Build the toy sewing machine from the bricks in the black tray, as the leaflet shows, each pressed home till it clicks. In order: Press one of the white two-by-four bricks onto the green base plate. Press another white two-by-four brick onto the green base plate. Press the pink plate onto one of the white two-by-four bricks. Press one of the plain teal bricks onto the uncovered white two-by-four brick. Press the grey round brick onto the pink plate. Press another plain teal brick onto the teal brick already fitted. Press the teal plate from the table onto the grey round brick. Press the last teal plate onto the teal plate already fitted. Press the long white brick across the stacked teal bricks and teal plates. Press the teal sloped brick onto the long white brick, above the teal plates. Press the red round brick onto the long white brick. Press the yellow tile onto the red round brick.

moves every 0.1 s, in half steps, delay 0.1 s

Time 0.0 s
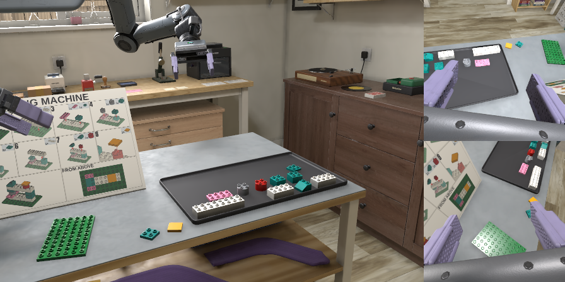C518 R409552450563560549575469442094e307462444 L488539535510551415401505491094e423518636

hold
B500502500
B500507500
B500515500
B500522500
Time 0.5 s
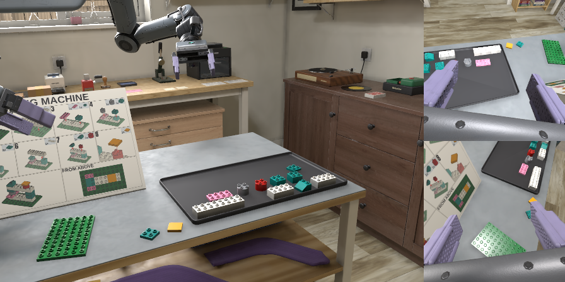C518 R410552451563560549575469442094e308462445 L490540536510551415400505491094e424518637

B500529500
B500536500
B500542500
B500548500
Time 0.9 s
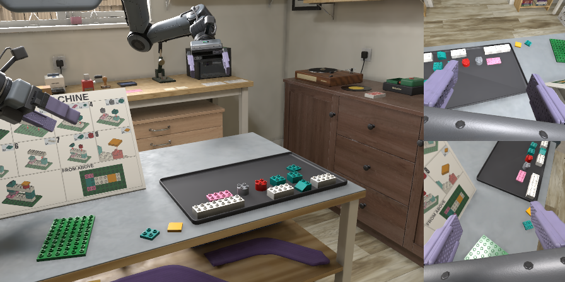C518 R423552457563560549575469442094e319462450 L502540542510551415401505491094e435518642

B500553499
B500558499
B500562500
B500565500
